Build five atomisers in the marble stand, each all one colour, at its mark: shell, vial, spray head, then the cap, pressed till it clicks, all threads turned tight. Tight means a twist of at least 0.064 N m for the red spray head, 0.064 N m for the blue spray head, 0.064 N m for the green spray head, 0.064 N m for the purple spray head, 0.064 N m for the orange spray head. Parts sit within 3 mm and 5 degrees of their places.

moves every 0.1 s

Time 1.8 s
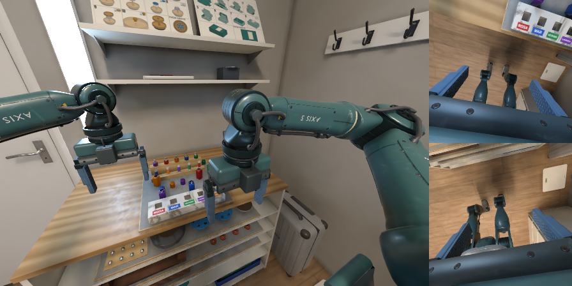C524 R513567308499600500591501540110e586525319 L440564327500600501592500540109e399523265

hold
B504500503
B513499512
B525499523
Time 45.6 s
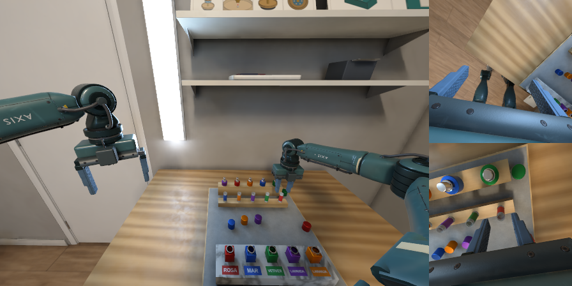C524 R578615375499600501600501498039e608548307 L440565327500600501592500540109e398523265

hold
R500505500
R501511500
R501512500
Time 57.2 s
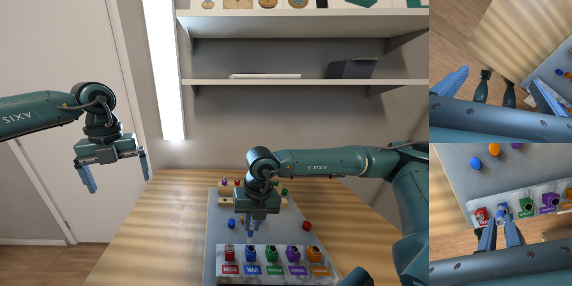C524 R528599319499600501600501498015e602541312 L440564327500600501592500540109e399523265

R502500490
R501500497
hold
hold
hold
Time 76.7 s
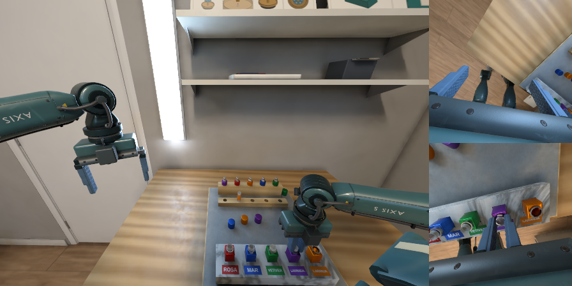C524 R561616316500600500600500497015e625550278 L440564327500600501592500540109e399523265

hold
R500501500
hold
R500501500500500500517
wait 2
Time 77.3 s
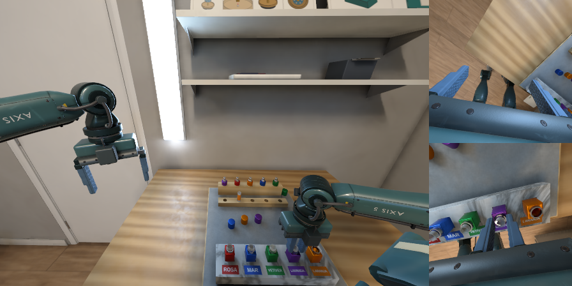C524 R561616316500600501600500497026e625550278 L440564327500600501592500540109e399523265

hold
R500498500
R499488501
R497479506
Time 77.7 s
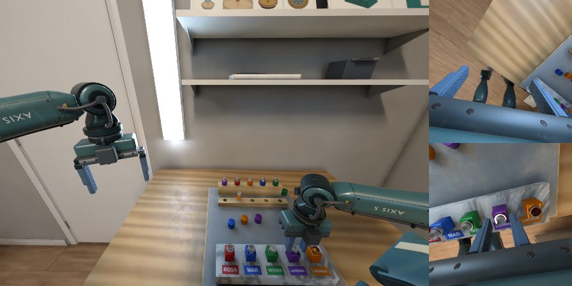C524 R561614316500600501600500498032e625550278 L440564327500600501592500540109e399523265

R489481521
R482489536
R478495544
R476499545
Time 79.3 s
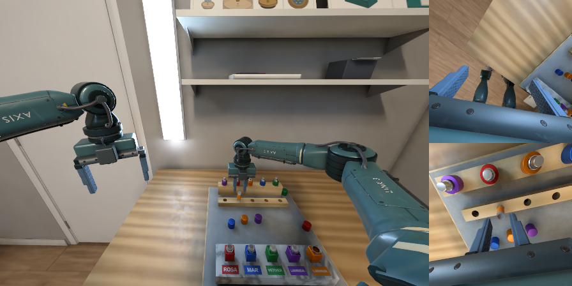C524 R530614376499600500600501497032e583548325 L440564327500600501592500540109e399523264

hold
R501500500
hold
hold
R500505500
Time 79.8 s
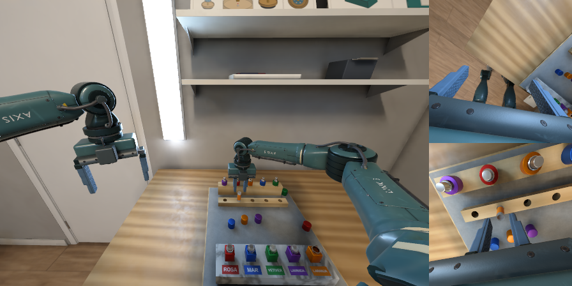C524 R530615376499600500600501497032e584548325 L440564327500600501592500540109e399523265

R500511500
R500512500
R500510500
hold
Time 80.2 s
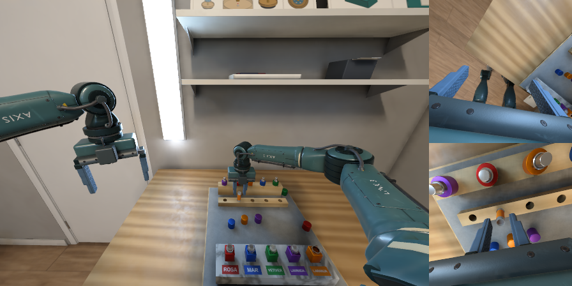C524 R530619376499600500600501497032e583550325 L440564327500600501592500540109e399523265

R500502500
hold
R500500500
R500499500500500500477
hold
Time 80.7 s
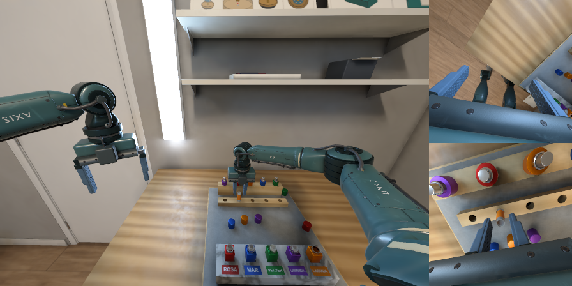C524 R530619376499600500600501498027e583550325 L440564327500600501592500540109e399523265

R500500500
hold
hold
hold
R500499500
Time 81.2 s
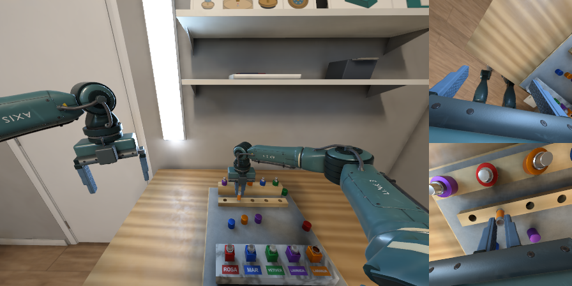C524 R530619376499600500600501497015e583550325 L440564327500600501592500540109e399523265

R500493500500500500504
R500485500
R500478500
R501474498
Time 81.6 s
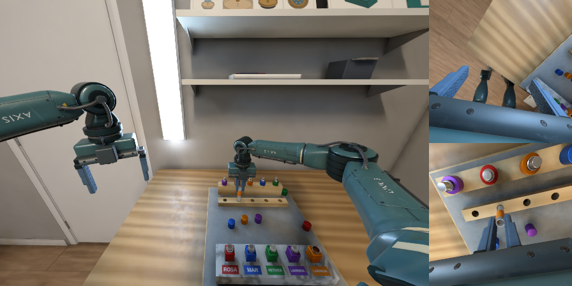C524 R530613376499600500600501498015e584548325 L440564327500600501592500540109e399523265

R509473489
R518475477
R525481468e534491479
R529487464
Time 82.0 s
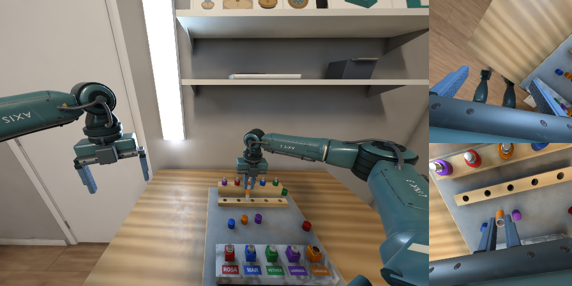C524 R539602365499600501600501498015e594544318 L440564327500600501592500540109e399523265

R530492461
R530494461
R531496461
R531498460
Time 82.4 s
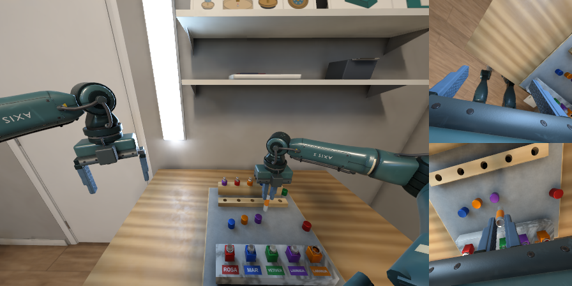C524 R552600348499600501600501498015e610546304 L440564327500600501592500540109e399523265

R531498460
R530498460
R530499460
R531500461
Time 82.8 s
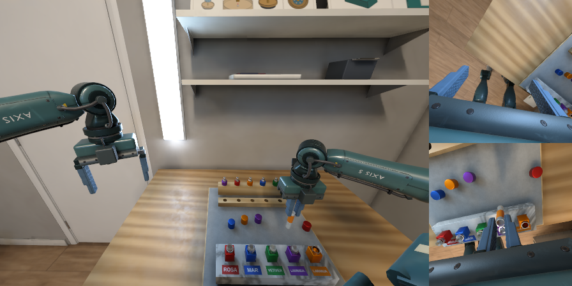C524 R565599330499600501600501498015e622549285 L440564327500600501592500540109e399523264

R529500463e516512451
R526500466e510514455
R520500475
R514501482
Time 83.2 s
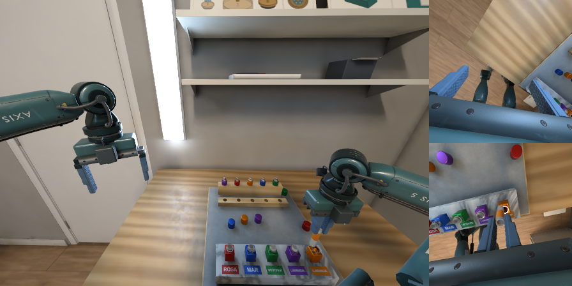C524 R575599317499600501600501498015e627554264 L440564327500600501592500540109e399523265

R507501491
R502500498
hold
hold
hold
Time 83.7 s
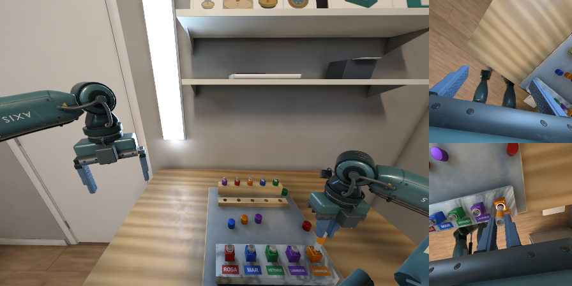C524 R577599315500600500600500498015e628555261 L440564327500600501592500540109e399523264

R500502500
R500504500
R501505500
R500505500
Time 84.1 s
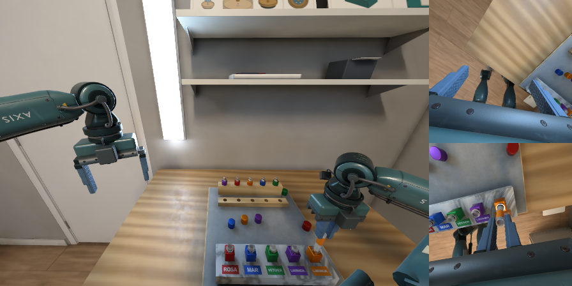C524 R577601315500600500600500498015e628554261 L440564327500600501592500540109e399523265

R500505500
R500505500
R500500500
hold
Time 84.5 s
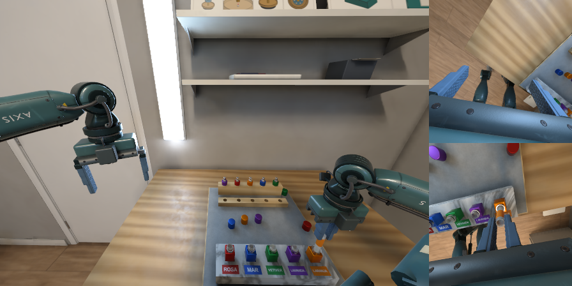C524 R577601315500600501600500498015e628554261 L440564327500600501592500540109e399523265

hold
hold
hold
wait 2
R500499501
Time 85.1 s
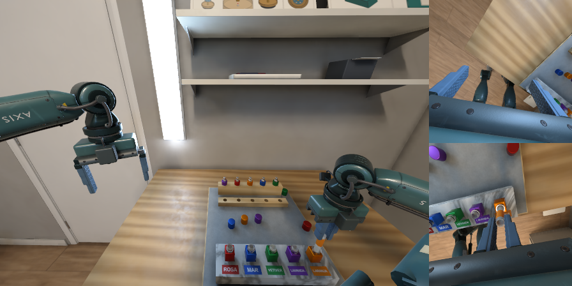C524 R577601315500600500600500498015e628554260 L440564327500600501592500540109e399523265

hold
R500502501
R500505500
R500505500
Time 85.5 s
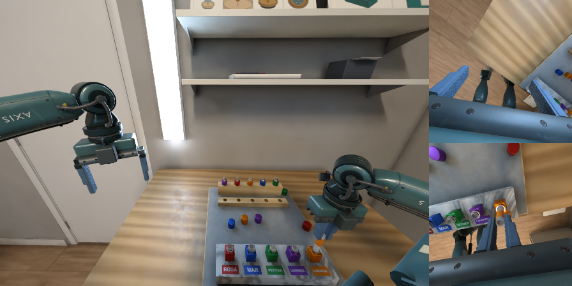C524 R577602315500600500600500498015e628554261 L440564327500600501592500540109e399523265

hold
hold
hold
R500507500
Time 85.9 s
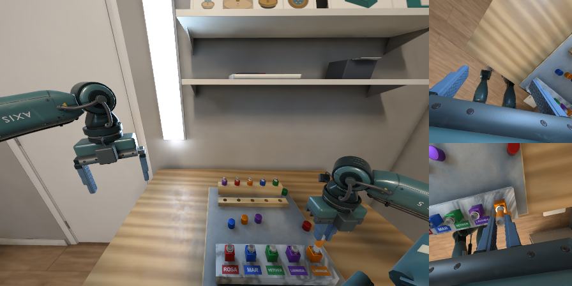C524 R577603315500600501600500498015e628554261 L440564327500600501592500540109e399523265

R500515500
R500522500
R500527500
R500522500
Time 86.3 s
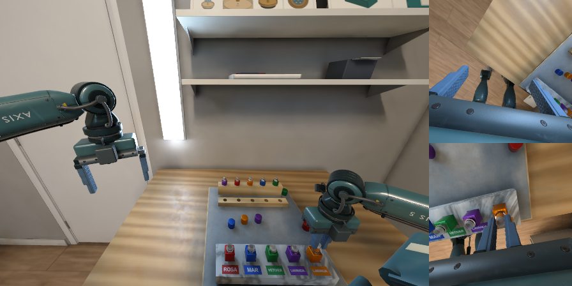C524 R577613315500600500600500498015e628553261 L440564327500600501592500540109e399523265

R500514500e500503500
R500506500e500502500
R500501500e501501498
hold
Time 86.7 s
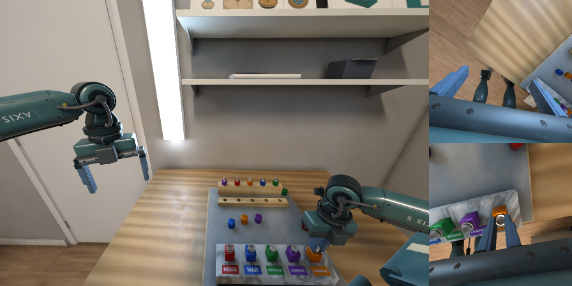C524 R577616316500600501600500497015e628553261 L440564327500600501592500540109e399523265

hold
R500501500500500500525
hold
hold
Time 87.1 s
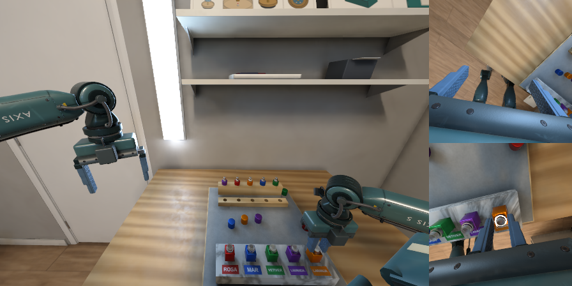C524 R577616315500600501600500497030e628553261 L440564327500600501592500540109e399523264

hold
hold
hold
R500498500
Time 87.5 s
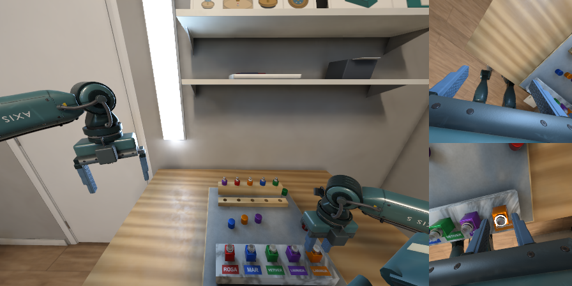C524 R577616315500600501600500497040e628553261 L440564327500600501592500540109e399522265

R500489501
R497479505
R488480519
R480486534
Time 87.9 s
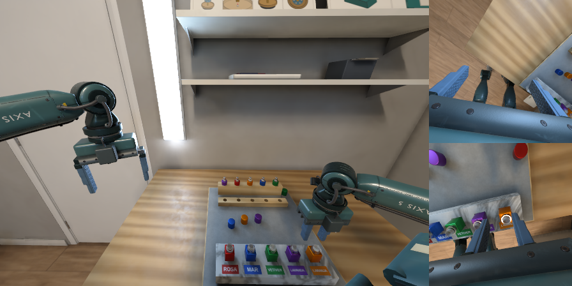C524 R573608322500600501600500498040e627553266 L440564327500600501592500540109e399523265

R476493542
R475498543
R474500543
R474500542
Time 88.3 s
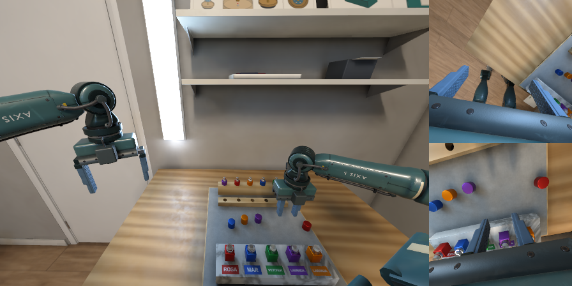C524 R562607341500600500600500497040e620549289 L440564327500600501592500540109e399523265

R475500542
R475500543e471492538
R475500543e469491537
R475499543e467492534
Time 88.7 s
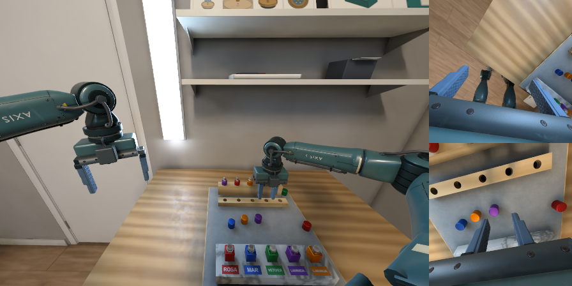C524 R551607360500600500600500497040e607546307 L440564327500600501592500540109e399522265

R475500543
R475500543
R475500543
R474500543
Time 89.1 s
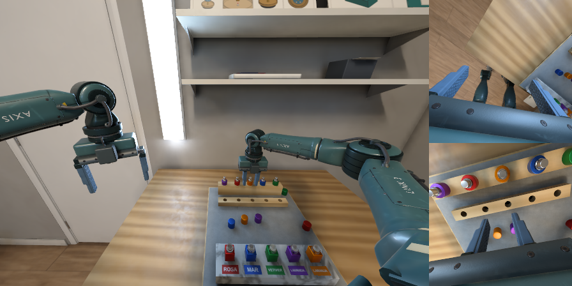C524 R540606379499600500600501497040e590544321 L440564327500600501592500540109e399522265

R476500541
R479500536
R484503527
R490505518
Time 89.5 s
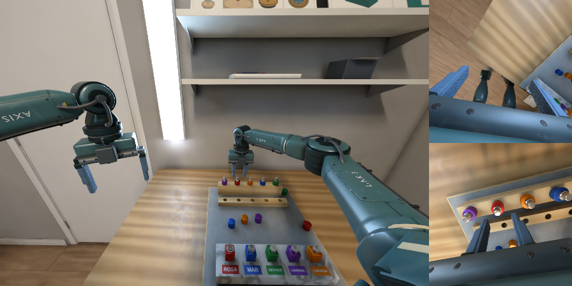C524 R531607393499600500600501498040e571546329 L440564327500600501592500540109e399522264

R496504510
hold
hold
hold
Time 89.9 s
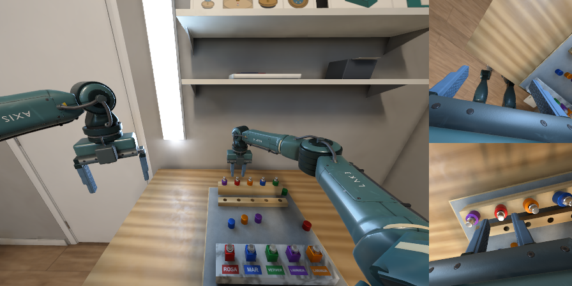C524 R530608395499600500600501498040e568547330 L440564327500600501592500540109e399522265

hold
R501506500
R501512500
R501520500
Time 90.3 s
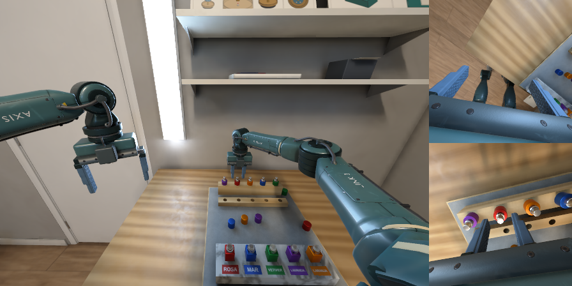C524 R531612395499600500600501497040e568548330 L440564327500600501592500540109e399522265

R500523500
R500519500
R500512500
hold
